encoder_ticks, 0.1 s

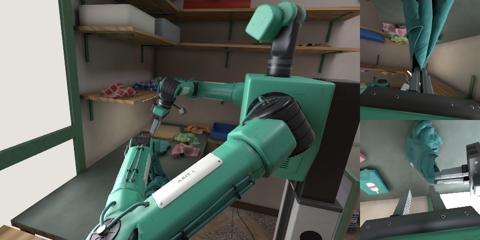R joints 87 30 -82 122 70 -100 87, 513 -74 1088, 35 -5 -94, -2 100 -6, 41. L joints 54 41 -73 118 65 -25 -2, 524 -31 1030, 28 -90 -34, 95 30 -1, 3. Torso joints 697. Base. Camera 178 726 1387, 25 -93 -28, -96 -28 5
3035,2389,1116,3433,2847,910,3036,41,2661,2518,1220,3394,2783,1763,2030,3,697,0,0,2048

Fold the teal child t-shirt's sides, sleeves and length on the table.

3029,2454,1159,3471,2879,961,2967,41,2709,2527,1202,3399,2834,1709,2015,6,697,0,0,2048
